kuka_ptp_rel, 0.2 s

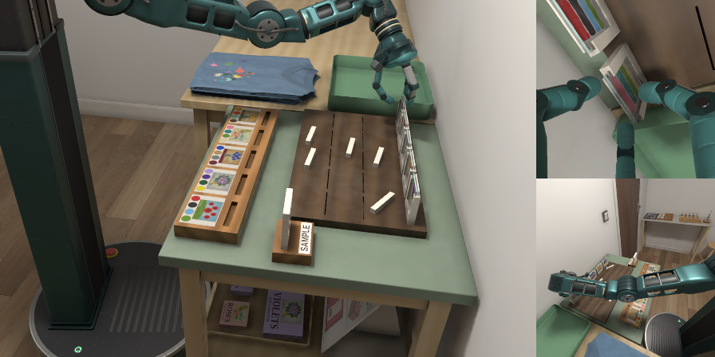R joints -13 68 40 -46 -86 -100, 742 52 104, 27 -5 -96, -35 93 -15, 46, tips 0 -35 152, 20 11 152, -31 18 152. Torso joints 530. Base. Camera 376 -1119 649, 4 83 -56, 100 -2 3

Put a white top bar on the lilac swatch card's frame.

PTP_REL {A1 1.45, A2 -1.26, A3 5.21, A4 1.32, A5 -4.15, A6 -4.14}
GRIP(38.0)
SET_thumb({thumb_x 0.0, thumb_y 2.4, thumb_z 0.0})
SET_index({index_x 1.3, index_y 0.3, index_z 0.0})
SET_middle({middle_x 4.6, middle_y -2.5, middle_z 0.0})
